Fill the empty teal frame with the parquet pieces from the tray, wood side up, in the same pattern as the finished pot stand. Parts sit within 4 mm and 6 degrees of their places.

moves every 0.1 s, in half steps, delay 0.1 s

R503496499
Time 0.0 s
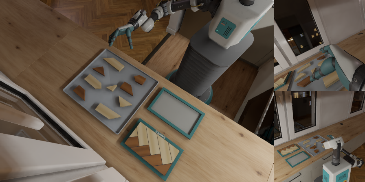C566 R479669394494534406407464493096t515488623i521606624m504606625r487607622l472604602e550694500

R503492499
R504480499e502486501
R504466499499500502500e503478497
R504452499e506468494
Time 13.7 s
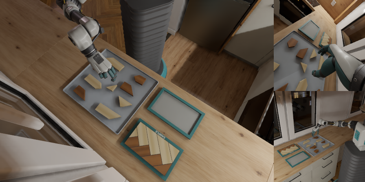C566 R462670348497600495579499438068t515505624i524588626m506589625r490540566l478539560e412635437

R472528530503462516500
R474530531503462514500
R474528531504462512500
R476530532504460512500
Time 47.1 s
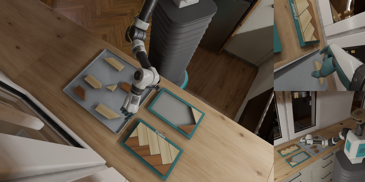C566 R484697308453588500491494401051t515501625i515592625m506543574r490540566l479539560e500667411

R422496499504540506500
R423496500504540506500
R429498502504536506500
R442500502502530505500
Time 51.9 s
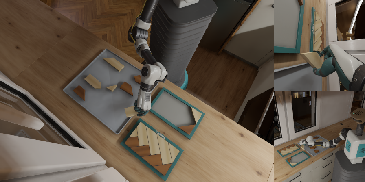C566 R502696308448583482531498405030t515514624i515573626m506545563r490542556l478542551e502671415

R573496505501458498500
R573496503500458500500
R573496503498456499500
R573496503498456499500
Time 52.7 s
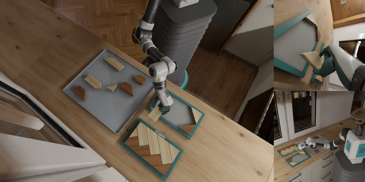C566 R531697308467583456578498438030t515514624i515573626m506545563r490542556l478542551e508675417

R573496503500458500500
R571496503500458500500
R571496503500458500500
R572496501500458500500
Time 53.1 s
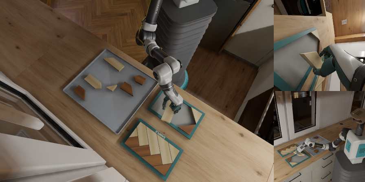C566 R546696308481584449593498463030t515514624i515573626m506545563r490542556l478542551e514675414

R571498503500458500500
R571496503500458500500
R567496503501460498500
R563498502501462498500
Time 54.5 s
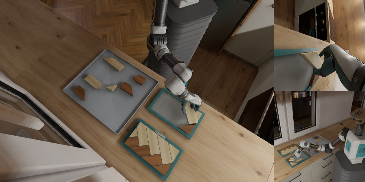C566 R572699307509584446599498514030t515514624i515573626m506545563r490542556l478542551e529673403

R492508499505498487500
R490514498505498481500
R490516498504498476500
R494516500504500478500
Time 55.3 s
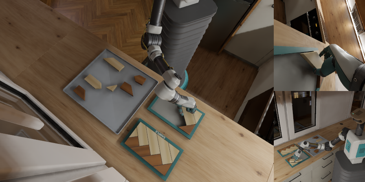C566 R570704307527582450596477515030t515514624i515573626m506545563r490542556l478542551e521670403

R501504503
hold
hold
hold
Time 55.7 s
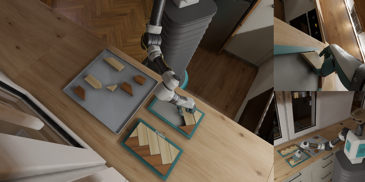C566 R570706307528582450596476515030t515514624i515573626m506545563r490542556l478542551e521671403

R501496503t501505500i500495499
R503494503t500499500i500499500
Rt500498500i500502500
R507492505t500496500i500504500
R511494504501500498500t500491500i500514500m500499503r500499502l500499501
R515494505t500488500i500518500m500500506r501497503l501497503
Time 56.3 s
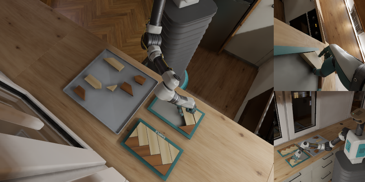C566 R571705307528582450596476515034t515511624i515575626m506545563r490542556l478542551e521671403

R518494504t500493500i500513500m500500506r500499506l501498505
R516494504m500500506r500500504
R511496504m500499505r500499504l500500502
R507496505m500499504r500500502l500500502
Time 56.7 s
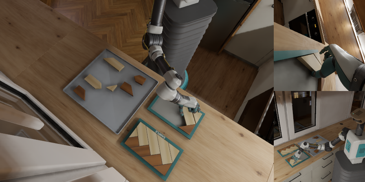C566 R574705307529582450596475515052t515501624i515592626m506544571r490540562l479539556e523671403

Rr500500502
R501492503r500500502
R499474504r500500502l500500502
R492456505499498502500m500500501r500500502
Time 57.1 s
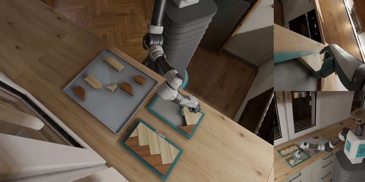C566 R574705307529582450596475514052t515501624i515592626m506543574r490540564l478539557e523671403

R463450519499490504500
R431456532500482506500l501500501
R406472542500476506500
R396484545500472506500
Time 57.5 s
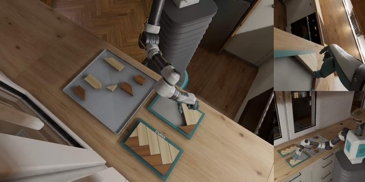C566 R568697310530582452595478520051t515501624i515592626m506543574r490540566l478539559e515669403

R393492548499470508500
R393494548499470508500
R395496549497470508500
R394498546497472508500
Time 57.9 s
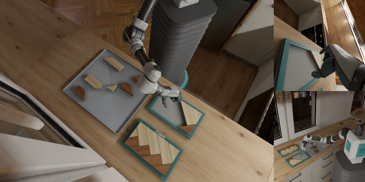C566 R544695321535584458590483541051t515501624i515592626m506543574r490540566l479539559e490657407

R394498546497472508500
R393496548497472508500
R393496548497470508500
R393496548497470508500
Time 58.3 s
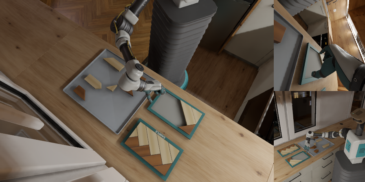C566 R526695329538585462582488555051t515501624i515592626m506543574r490540566l479539559e480648409

R393498548497470508500
R396498547497472508500
R401500545497474508500
R408502543495474507500
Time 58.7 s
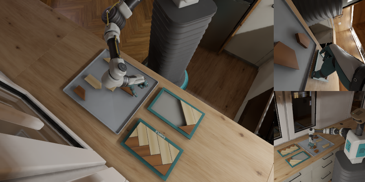C566 R504695339541585468570493571051t515501624i515592626m506543574r490540566l479539559e472638411

R423506536496478505500
R438510529498484506500
R461514520499490504500
R480514514499494502500
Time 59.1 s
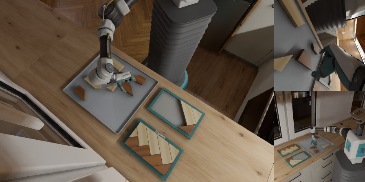C566 R487697346542586472558498581051t515501624i515592626m506543574r490540566l479539559e469634412

R493512508
R499506504
hold
R504498501
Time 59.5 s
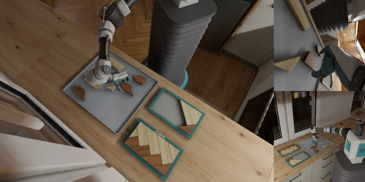C566 R485700347543586473557498582051t515501624i515592626m506543574r490540566l479539559e470635412

hold
hold
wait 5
R504512506499498502500t500505500i500497500
R504528506
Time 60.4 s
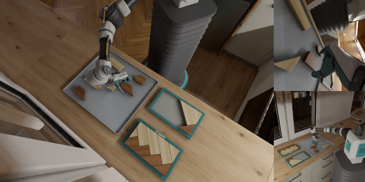C566 R485700347543586473557498582051t515501624i515592626m506543574r490540566l479539559e470635412

R504534506t500505500i500497500
R505526504t500505500i500497500
R503514503i500497500
R501506503t500504500i500497500
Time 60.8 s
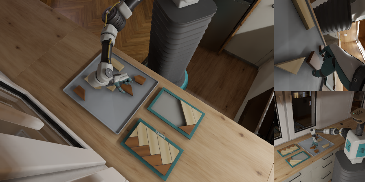C566 R485706348543586473556498583043t515507624i515588626m506543574r490540566l479539559e473640411

Rt500504500i500497500
Rt500504500i500497500
R504496501t500504500i500497500
Rt500503500i500496500
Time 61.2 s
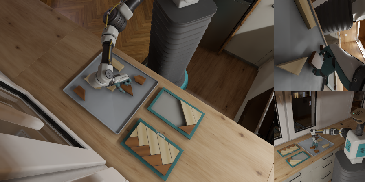C566 R485707348542586473556498583037t515512624i515585626m506543574r490540566l479539559e474641411

Rt500503500
Rt500503500i500496500
Rt500503500i500495500
Rt500504500i500495500
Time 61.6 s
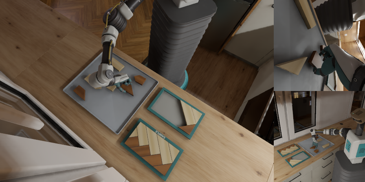C566 R485707348542586473556498583031t515515624i515580626m506543574r490540566l479539559e474641411

Rt500499500i500499500
Rt500504499i500496499m500500499
Rt501508499i501492499m500500497r500500497l500500498
R501484503t501509499i501492499
R504464501t501509499i501491499m500500497r500500497l501500497
R512446490498508499500t500509499m500500497r500500497
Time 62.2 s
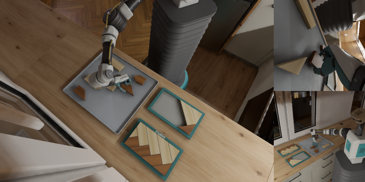C566 R485706348542587473556498583028t515517624i515577625m506543572r490540564l479539557e472639411

R526442469500522500500m500500497r500500497l501501498
R537452452500534500500m500500497r500500497l500500498
R545472442500540500500
R547488441498542499500m500500497r500500497l500500498
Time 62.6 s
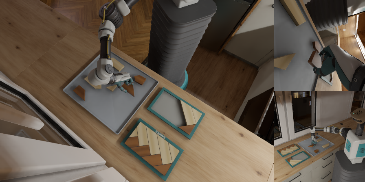C566 R490697340537587467568499573028t515517624i515577625m506543568r490540560l479540555e470634411

R548496443498542499500
R547496447500542500500m500500497r500501498l500501498
R548496449500542500500
R550496450498542499500
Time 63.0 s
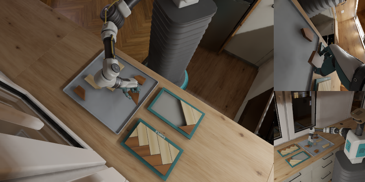C566 R498696328526587458586499550028t515517624i515577625m506543565r490540558l479540553e472638411

R548496451498542499500t501509499m500501498r499501499l500501499
R549496454498542499500
R549496454499544502500
R549498458499542502500m500501500r500501499l500501499
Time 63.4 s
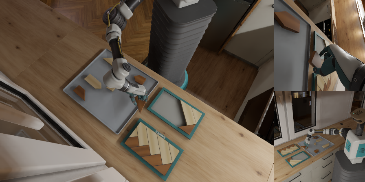C566 R506696319515587452596498527028t515517624i515577625m506544563r490541557l478541552e474641411

R549498460498542499500
R548498462498542499500
R549496465498542499500
R550496467499542502500
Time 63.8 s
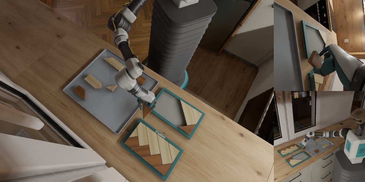C566 R515697310499587450600499495029t515517624i515577625m506545563r490542556l478542551e482653411

R550496469499542502500
R549496471500544500500
R549496471498544499500
R549496475499542502500
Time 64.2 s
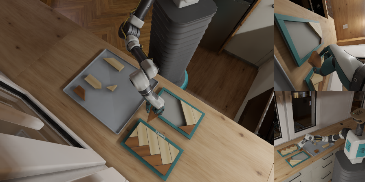C566 R524696303485587453594498466029t515517624i515577625m506545563r490542556l478542551e497664409

R549498477499542502500
R548496479499542502500
R547496481499542502500
R548496486499544502500
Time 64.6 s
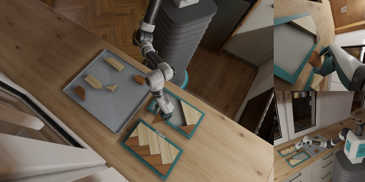C566 R532696299473587458583499444029t515517624i515577625m506545563r490542556l478542551e512671407

R547498487499542502500
R546498489499542502500
R546496491499542502500
R547496494499542502500
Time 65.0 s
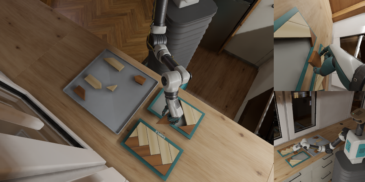C566 R541697296462587468563499423029t515517624i515577625m506545563r490542556l478542551e531674404

R546496496499542502500
R546496497500542500500
R543496499500540500500
R540496502499536502500
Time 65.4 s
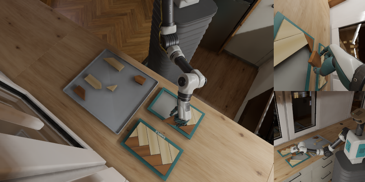C566 R551697295454587482535499406029t515517624i515577625m506545563r490542556l478542551e551670401

R533500503499530502500
R526502505499522502500
R518506504500516500500
R509504503
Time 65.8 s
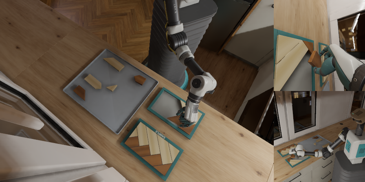C566 R557697295450586491517499401029t515517624i515577625m506545563r490542556l478542551e558667399

R506504502500504500500
R503502503
hold
hold
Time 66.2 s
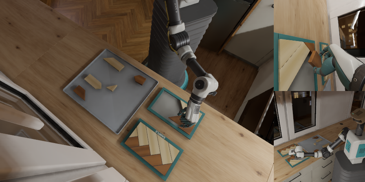C566 R558699295450586493514500401029t515517624i515577625m506545563r490542556l478542551e559666399

R501496503
hold
hold
hold
R499496502
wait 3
R498502506492502499500
R495508507484502496500
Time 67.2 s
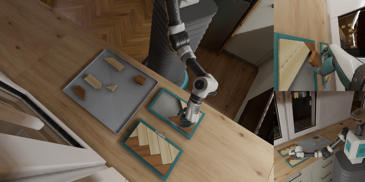C566 R557699295450586491513498401029t515517624i515577625m506545563r490542556l478542551e558667399

R497516509480502497500
R497514508478500496500
R500514506478500496500
R500512506482500498500
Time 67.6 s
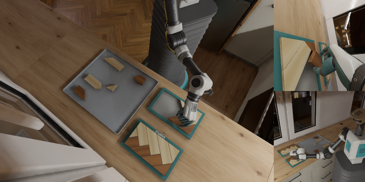C566 R557702296452586481513485402029t515517624i515577625m506545563r490542556l478542551e556671404

R501510504487500500500
R502508505492500499500
R501506503
R501502503
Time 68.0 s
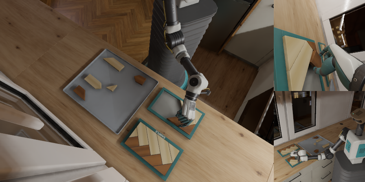C566 R557705296453584474512477403029t515517624i515577625m506545563r490542556l478542551e555674408

hold
R501498503
hold
hold
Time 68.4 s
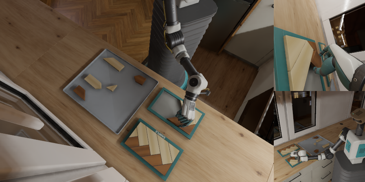C566 R557706296453584474512477403029t515517624i515577625m506545563r490542556l478542551e555674408

hold
R501494503t500505500i500496500r500501500
Rt501500500i500499500r500500499
R502492501t500498500i500502500r500499500
R503492497t500496500i500504500r500499500
R503492492t499489500i500511500m500499503r500499502l500499501
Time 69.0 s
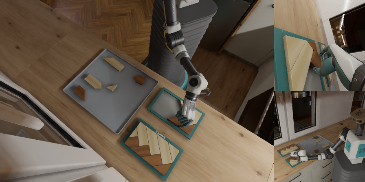C566 R557705296453584474512477403032t516515625i515579626m506545563r490541556l478542551e555674408

R505494487t500486500i500513500m500499507r500501504l501497503
R504494484t500489500m500498507r500499505l500499504
R503494486m500500506l500499503
R503494491m500500505r500499506l501499506
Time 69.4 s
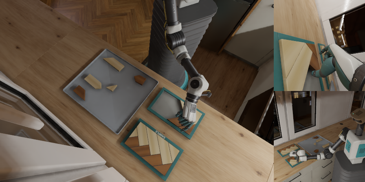C566 R557705293453584474512477403050t515502625i515592626m506543570r490541560l478540554e555672405

hold
R502496501
R501492503
R499474504501502498500r500500501
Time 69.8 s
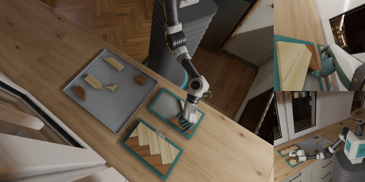C566 R558705292453584474512477403052t515501625i515592626m506544574r490540565l479539559e556671404

R495456507501502496500
R486448520503508486500
R475458533507512475500
R469470544508516467500
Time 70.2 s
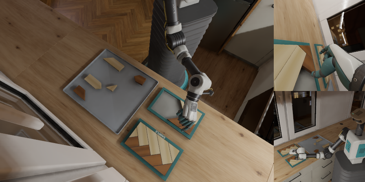C566 R556697294458588477507478403052t515501625i515592626m506544574r490540566l479539559e555671404

R466480545509516465500
R468488548507518462500
R466492547507518462500
R466494547505518463500
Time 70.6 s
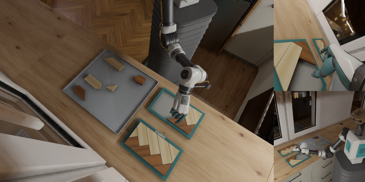C566 R550695303479597485491483402052t515501625i515592626m506544574r490540566l479539559e548675408

R466496547503518463500
R466496547501518462500
R466496545500518464500
R470496540499516468500
